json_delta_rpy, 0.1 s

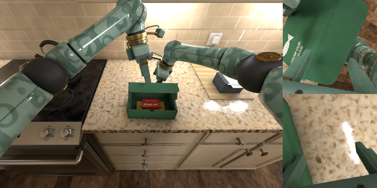R 654 -75 86, 24 29 -93, 97 -9 22, 90. L 498 -16 229, -24 -22 -95, -95 -16 28, 67. Base. Head 0 46. Camera 131 0 512, 70 0 -72, 0 -100 0

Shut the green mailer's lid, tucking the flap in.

{"left": {"position": {"x": 3.0, "y": -9.4, "z": -1.1}, "rotation": {"roll": 3.8, "pitch": -3.5, "yaw": -4.4}, "grip": 0.63}}
